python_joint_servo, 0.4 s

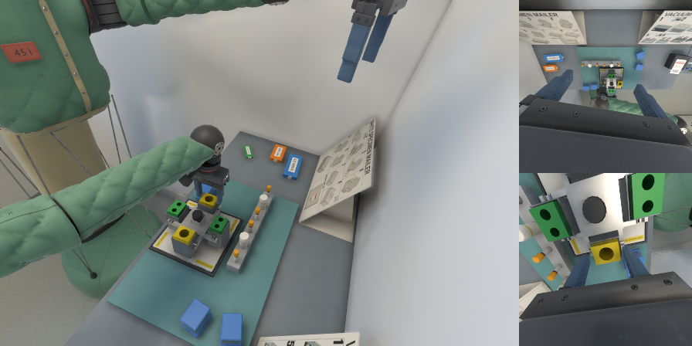R joints 76 19 -95 108 -106 85 -14, 627 110 127, 0 0 -100, -97 -23 0, 60. L joints 105 29 -81 73 98 -109 46, 912 159 609, 0 0 -100, 0 -100 0, 110. Torso joints 754. Base. Camera 1001 -279 740, -35 64 -68, 82 56 11
right.servo_j([1.326, 0.340, -1.654, 1.885, -1.858, 1.489, -0.236])
right.gripper.move(0.060)
left.servo_j([1.832, 0.503, -1.408, 1.268, 1.704, -1.902, 0.806])
left.gripper.move(0.110)
torso.move(0.754)
base.move(0.000, 0.000, 0.000)

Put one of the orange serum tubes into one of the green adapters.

right.servo_j([1.343, 0.318, -1.634, 1.793, -1.827, 1.488, -0.312])
left.servo_j([1.831, 0.502, -1.408, 1.267, 1.703, -1.901, 0.805])
